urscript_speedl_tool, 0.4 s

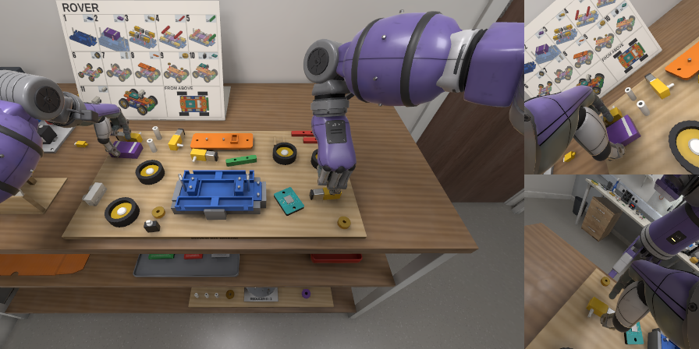R 141 390 310, 0 100 1, 9 1 -100, 17, tips 15 24 124, 15 69 126, 6 44 74, -10 40 66. L -347 407 443, 0 100 0, -8 0 -100, 29, tips 15 -17 124, 15 -77 126, 6 -44 75, -10 -40 66. Base. Head 0 50. Camera 1253, 0 77 64, 100 0 0

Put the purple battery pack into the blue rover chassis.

speedl(in_tool([0.000, 0.000, 0.000, 0.00, 0.00, 0.00]), a=5) # right
rq_move(208) # right
set_thumb([0.000, 0.000, 0.000]) # right
set_index([0.000, 0.000, 0.000]) # right
set_middle([0.000, 0.000, 0.000]) # right
set_ring([0.000, 0.000, 0.000]) # right
speedl(in_tool([0.001, 0.011, 0.018, 0.00, 0.00, 0.00]), a=5) # left
rq_move(179) # left
set_thumb([0.000, 0.000, 0.000]) # left
set_index([0.000, 0.000, 0.000]) # left
set_middle([0.000, 0.000, 0.000]) # left
set_ring([0.000, 0.000, 0.000]) # left
set_base([0.000, 0.000, 0.000])
set_head([0.00, 0.00])
